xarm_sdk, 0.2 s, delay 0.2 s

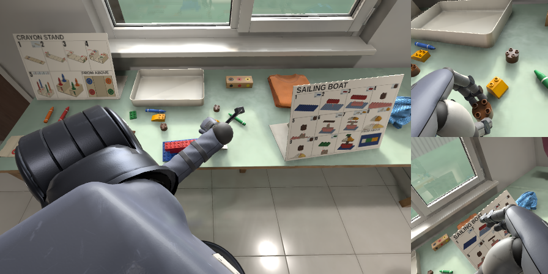R 501 -46 1235, 4 85 -53, 100 -2 3, 96, tips 15 -12 123, 21 106 124, 4 106 125, -13 107 122, -28 104 102. L 469 401 790, 41 1 -91, 2 -100 0, 24, tips 16 -30 123, 23 -69 125, 5 -68 124, -10 -41 57, -22 -41 52. Base. Head 49 54. Camera 99 55 1454, 38 44 -81, 75 -66 0
right.set_servo_cartesian([501.1, -46.0, 1235.2, 176.3, -58.1, 91.7])
right.set_gripper_position(850)
right.move_thumb(14.9, -12.0, 123.1)
right.move_index(21.1, 105.6, 124.2)
right.move_middle(3.9, 106.3, 125.3)
right.move_ring(-12.5, 106.7, 121.6)
right.move_little(-28.1, 104.4, 102.2)
left.set_servo_cartesian([469.0, 401.2, 789.5, 179.9, -24.0, 1.3])
left.set_gripper_position(211)
left.move_thumb(15.9, -29.8, 123.0)
left.move_index(23.1, -68.8, 124.9)
left.move_middle(5.3, -68.3, 124.2)
left.move_ring(-10.1, -40.8, 56.9)
left.move_little(-21.5, -40.9, 51.9)
base.move(0.0, 0.0, 0.0)
head.move(48.7, 54.5)

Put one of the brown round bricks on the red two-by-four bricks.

right.set_servo_cartesian([500.5, -45.9, 1235.5, 176.3, -58.1, 91.8])
left.set_servo_cartesian([393.1, 422.8, 838.7, 180.8, -23.8, -17.3])
left.set_gripper_position(82)
left.move_thumb(19.0, -58.5, 111.4)
left.move_index(22.1, -53.3, 120.4)
left.move_middle(5.2, -54.1, 118.6)
left.move_ring(-9.9, -43.2, 55.6)
left.move_little(-21.3, -41.6, 51.3)
